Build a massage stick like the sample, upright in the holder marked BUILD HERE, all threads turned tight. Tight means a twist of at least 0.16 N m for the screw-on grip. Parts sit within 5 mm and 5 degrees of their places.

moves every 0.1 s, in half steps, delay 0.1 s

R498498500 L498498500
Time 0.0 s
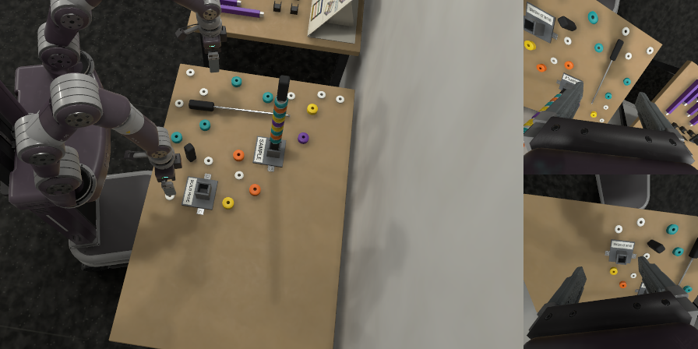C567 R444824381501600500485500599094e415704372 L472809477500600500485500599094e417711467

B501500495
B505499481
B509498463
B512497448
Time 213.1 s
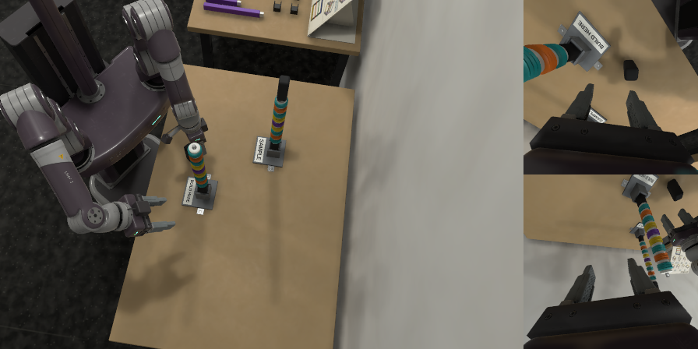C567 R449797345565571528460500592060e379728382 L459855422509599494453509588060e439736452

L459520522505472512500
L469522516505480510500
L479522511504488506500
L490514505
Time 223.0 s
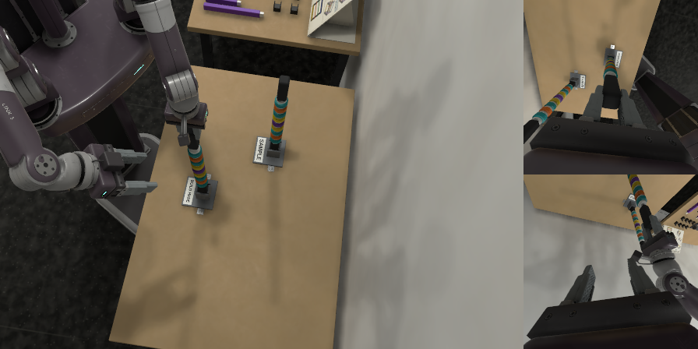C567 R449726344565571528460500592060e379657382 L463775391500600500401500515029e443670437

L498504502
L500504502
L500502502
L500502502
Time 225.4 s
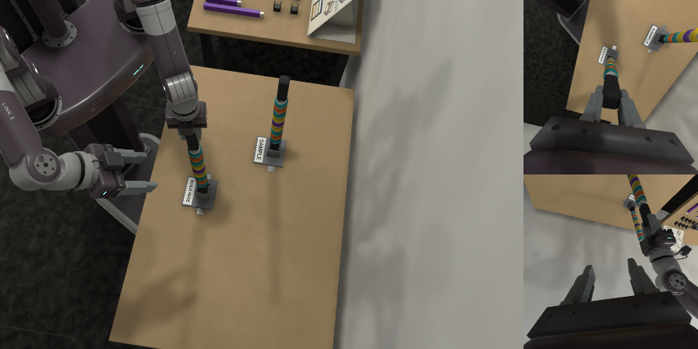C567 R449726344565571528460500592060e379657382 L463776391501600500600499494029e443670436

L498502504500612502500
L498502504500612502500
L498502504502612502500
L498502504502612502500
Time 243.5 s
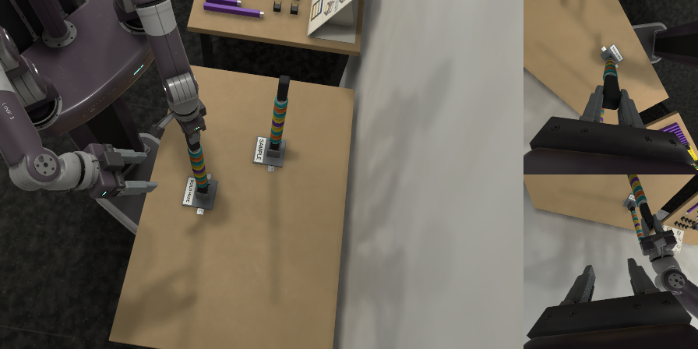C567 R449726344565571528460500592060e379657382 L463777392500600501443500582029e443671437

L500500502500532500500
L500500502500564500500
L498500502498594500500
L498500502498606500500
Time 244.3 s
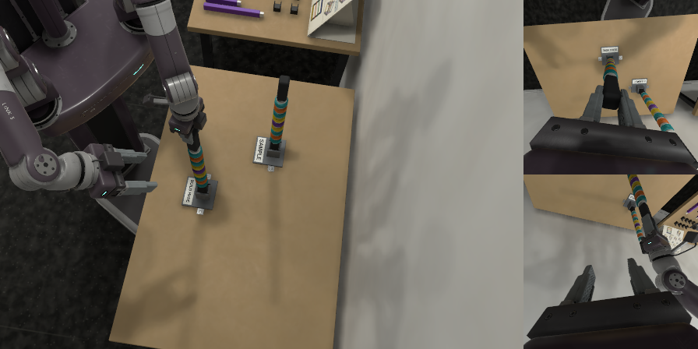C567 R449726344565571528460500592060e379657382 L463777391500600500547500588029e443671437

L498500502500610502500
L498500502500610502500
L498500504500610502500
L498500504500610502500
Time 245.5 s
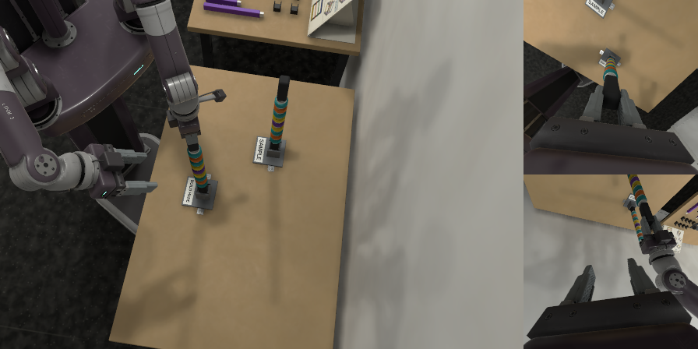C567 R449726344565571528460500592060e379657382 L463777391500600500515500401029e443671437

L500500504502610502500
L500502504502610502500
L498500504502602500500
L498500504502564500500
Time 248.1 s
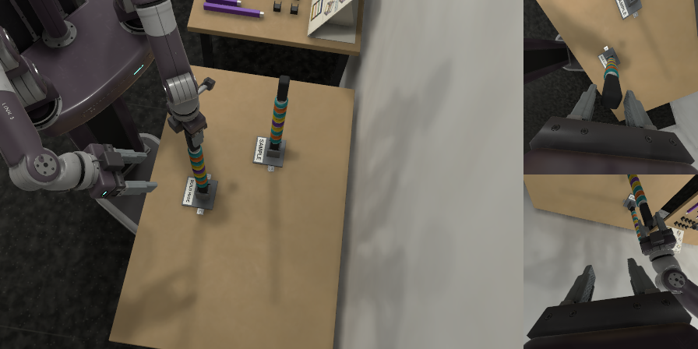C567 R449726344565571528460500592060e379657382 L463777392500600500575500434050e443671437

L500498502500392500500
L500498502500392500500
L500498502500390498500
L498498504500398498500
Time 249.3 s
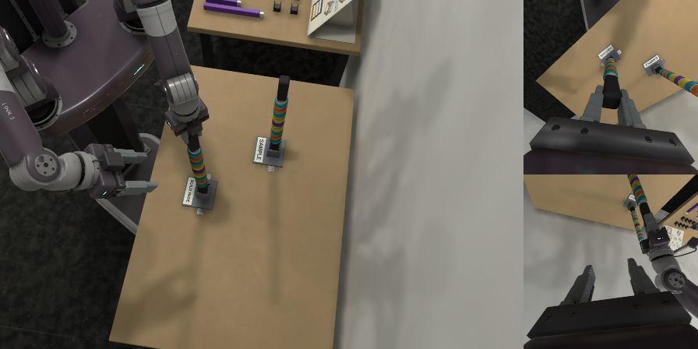C567 R449726344565571528460500592060e379657382 L463777391500600500582500557029e443671436

L498498502500524500500
L500500502500550500500
L500500502498578500500
L498500504498600502500
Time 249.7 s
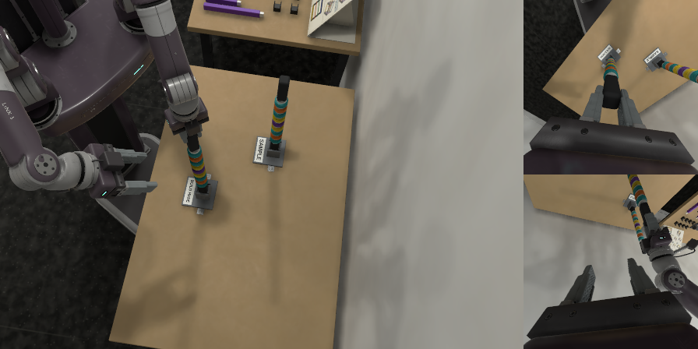C567 R449726344565571528460500592060e379657382 L463777391500600500589500545029e443671436

L498500502500608502500
L498500502500610502500
L498500504500610502500
L498500504500610502500
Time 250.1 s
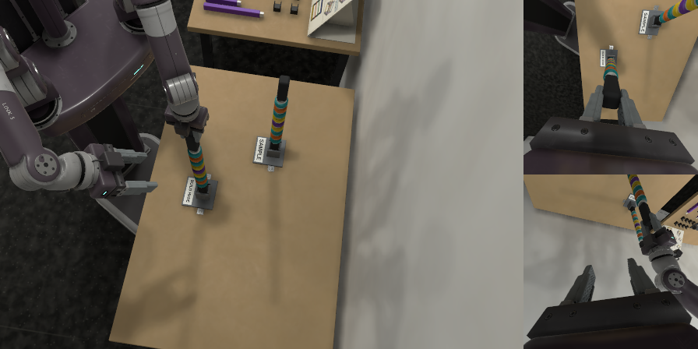C567 R449726344565571528460500592060e379657382 L463777391500600500593500463029e443671436

L498500504500610502500
L498500504500610502500
L498500502500610502500
L498500502500610502500
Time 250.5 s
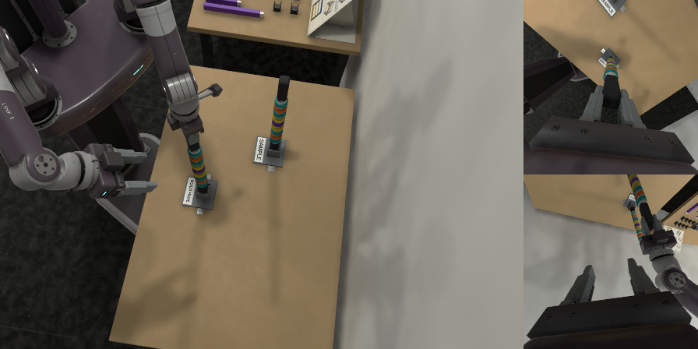C567 R449726344565571528461500592060e379657382 L463777391501600500535500406029e443671437

L498500504502610502500
L498500504502610502500
L498500504502610502500
L500500504502602502500
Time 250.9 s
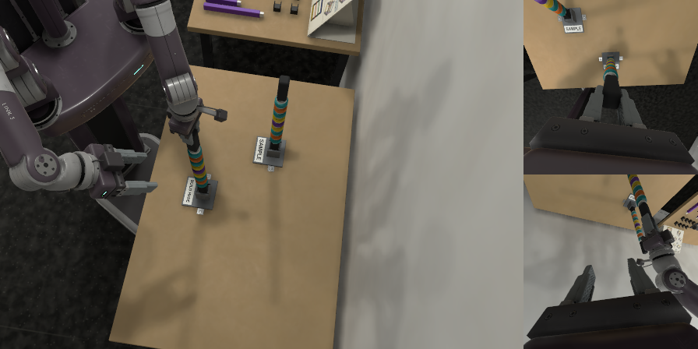C567 R449726344565571528460500592060e379657382 L463777391501600500454500411029e443671436

L500500504502564502500
hold
hold
hold
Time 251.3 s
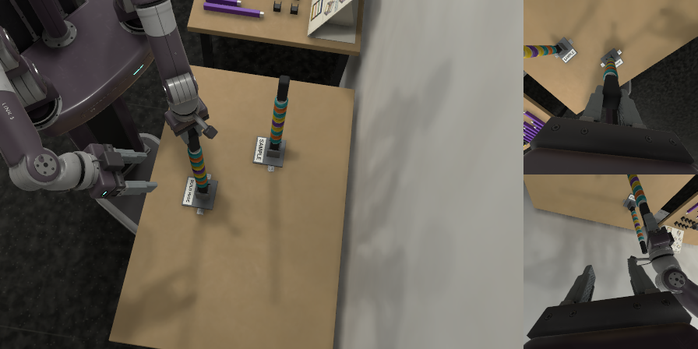C567 R449726344565571528460500592060e379657382 L463777391500600500417500444029e443671436

L498500504502500502521
hold
hold
hold
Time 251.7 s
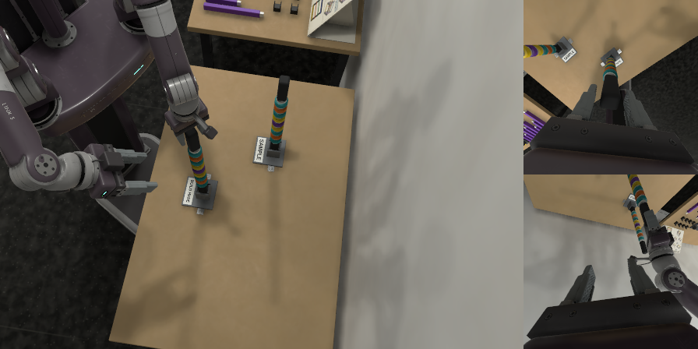C567 R449726344565571528460500592060e379657382 L463778391500600500417500444050e444671436

L498498502500486500500
L498498504500462500500
L500498504500436500500
L500498502500410498500
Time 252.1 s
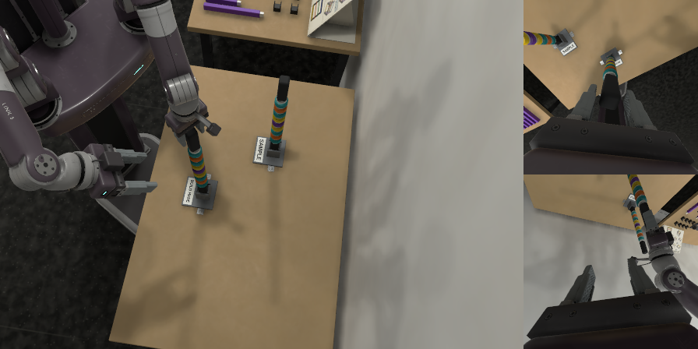C567 R449726344565571528460500592060e379657382 L463778392500600500430500428050e444671436

L500498502500396498500
L500498502500392500500
L500498502500390500500
L498498502500390500500
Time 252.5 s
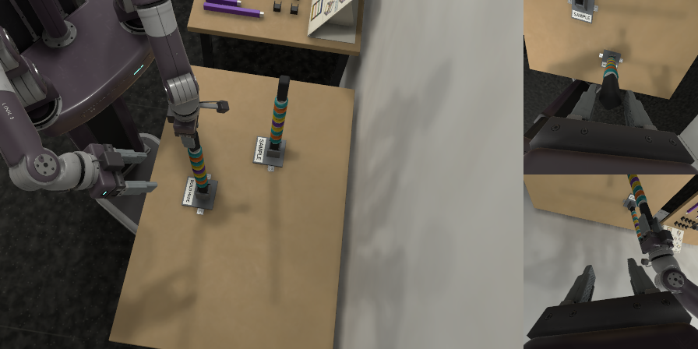C567 R449726344565571528460500592060e379657382 L463777391499600500501500400050e444671436

L498498502500390500500
L500498504500390498500
L500498504500390498500
L498498502500390500500
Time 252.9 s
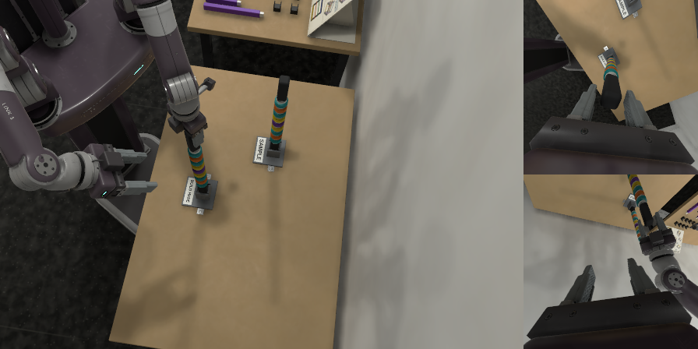C567 R449726344565571528460500592060e379657382 L463777392500600500575500434050e443671437

L498498502500390500500
L500498502500390500500
L500498502500390500500
L500498502500390500500
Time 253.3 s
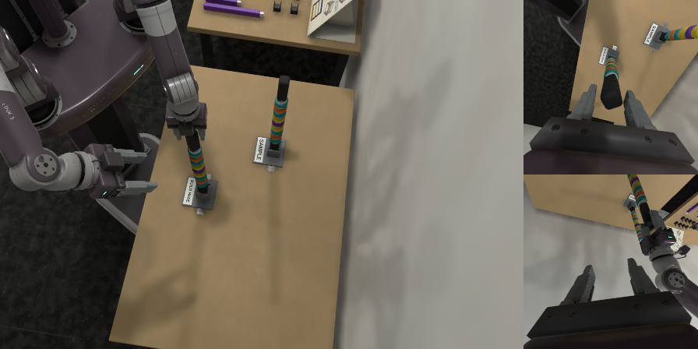C567 R449726344565571528460500592060e379657382 L463777391500600500599500511050e443671437

L498498504500416500500
L498500504500460500500
hold
L500498502
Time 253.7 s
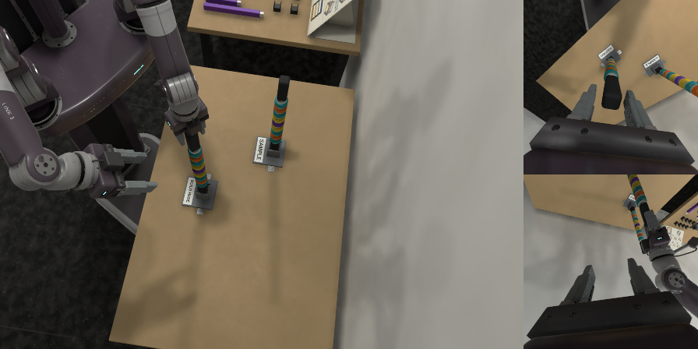C567 R449726344565571528460500592060e379657382 L463777392500600500582500557050e443671437

L500498502500500500468
hold
hold
hold
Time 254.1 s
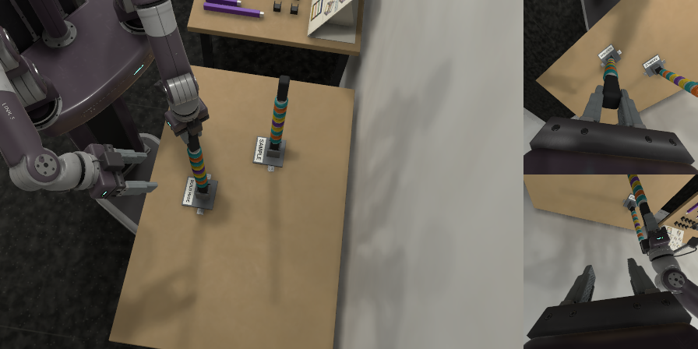C567 R449726344565571528460500592060e379657382 L463777391500600500582500557029e443671436

L500498502500516500500
L500500502500544500500
L500500502498570500500
L498500504498592500500
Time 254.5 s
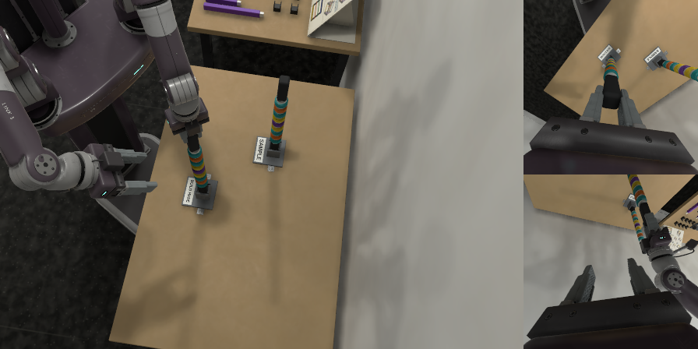C567 R449726344565571528460500592060e379657382 L463777391500600500593500537029e444671436

L498500502498606500500
L498500502500610500500
L500500502500610502500
L500500502500610502500
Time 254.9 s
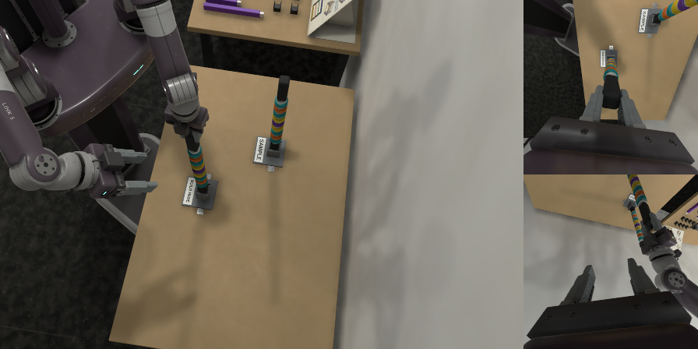C567 R449726344565571528460500592060e379657382 L463777391500600500592500460029e443671436

L498500504500610502500
L498500504500610502500
L498500504500594502500
L498500504500568502500
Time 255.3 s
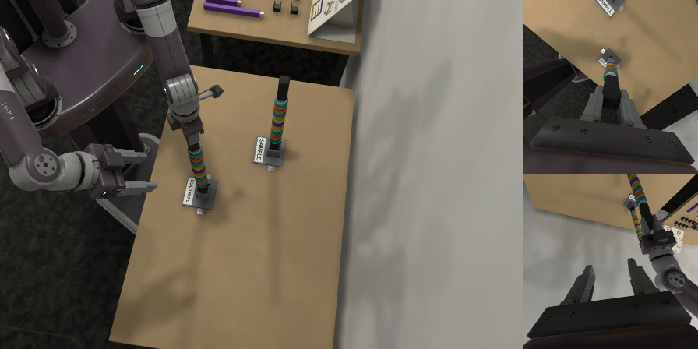C567 R449726344565571528460500592060e379657382 L463777391500600500533500406029e443671436

L498500504500550502500
L498500502500544502500
L498500502500544502500
L498500502500546502500
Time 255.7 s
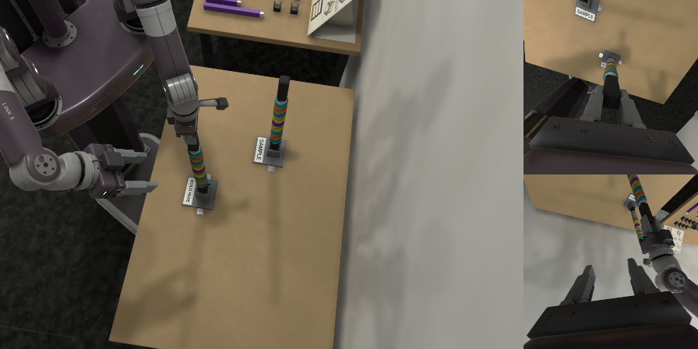C567 R449726344565571528460500592060e379657382 L463778391501600500500500400029e443671436

L498500504500536502500
L498500504500518502500
hold
hold
L498500502502512502531
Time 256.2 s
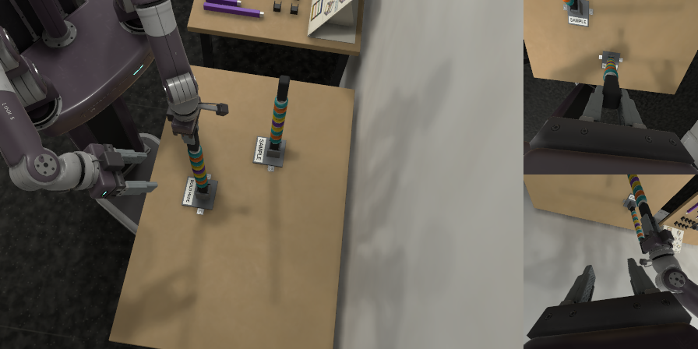C567 R449726344565571528460500592060e379657382 L463778392500600500480500402029e443671437

hold
hold
hold
L498496504
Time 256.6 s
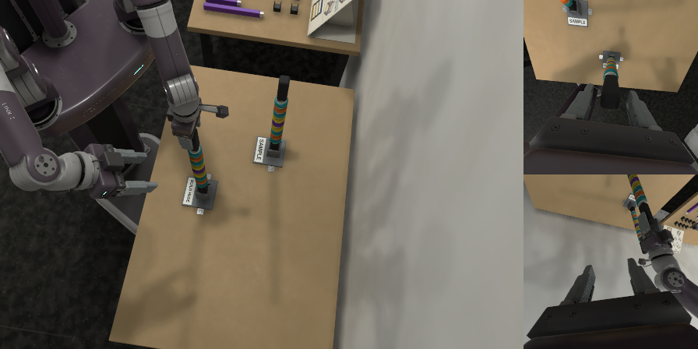C567 R449726344565571528461500592060e379657382 L463778391500600501476501403060e444672436

L500484504
L500468504
L501448510498498500500
L505436520500496500500
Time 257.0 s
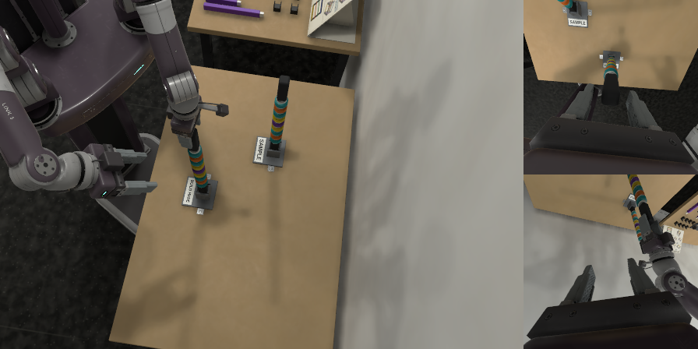C567 R449726344565571528460500592060e379657382 L463774392500600501475500403060e443670438

L515450549500490498500
L524472577500482498500
L527488592500480500500
L527498594502480500500
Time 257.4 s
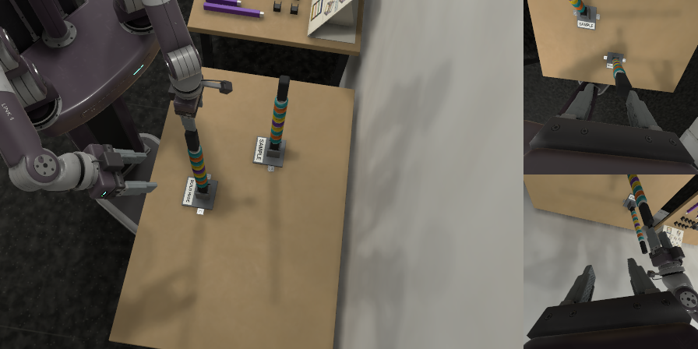C567 R449726344565571528460500592060e379657382 L466764401500600500483500402060e440664449

L523502585502480500500
L518502571502484500500
L511500551502488500500e499492520
Re500498498 L506500532502492500500e502490508
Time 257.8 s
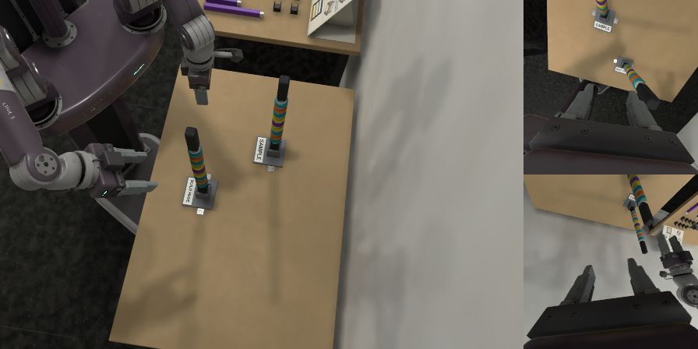C567 R449726345565571528460500592060e379657382 L472764419500600499496499400060e439661459

L503500516
hold
hold
hold
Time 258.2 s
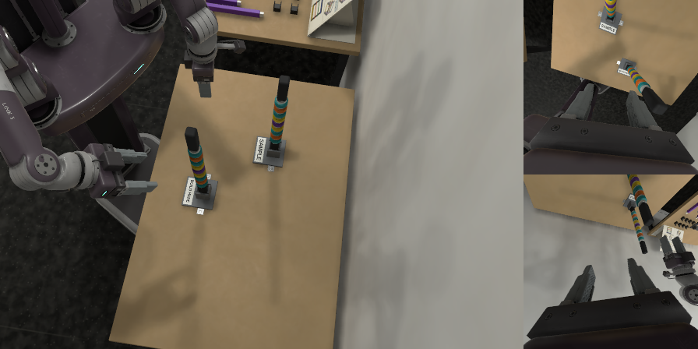C567 R449726344565571528460500592060e379657382 L473765423500600500500500400060e439660461

hold
hold
hold
hold
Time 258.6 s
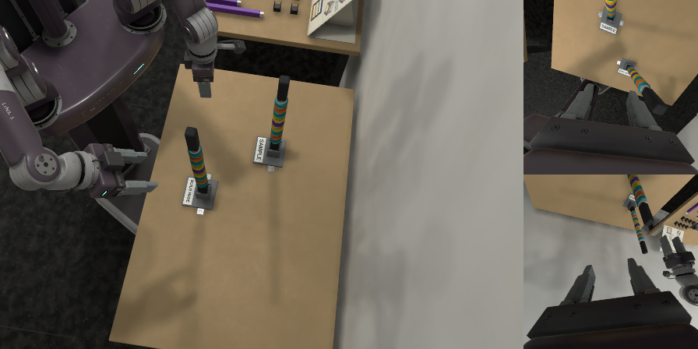C567 R449726344565571528460500592060e379657382 L473765423500600500500500400060e439660460

hold
hold
hold
hold
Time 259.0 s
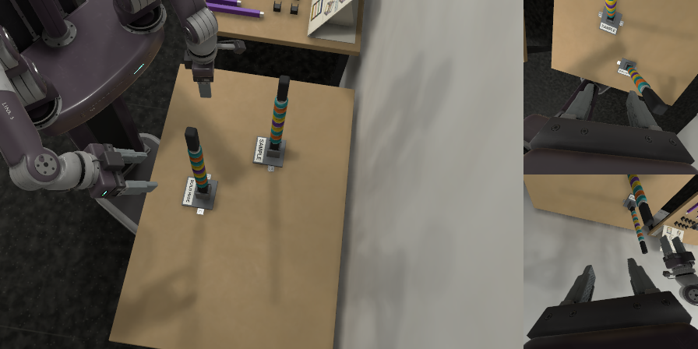C567 R449726344565571528460500592060e379657382 L473765423500600500500500400060e439660460

done
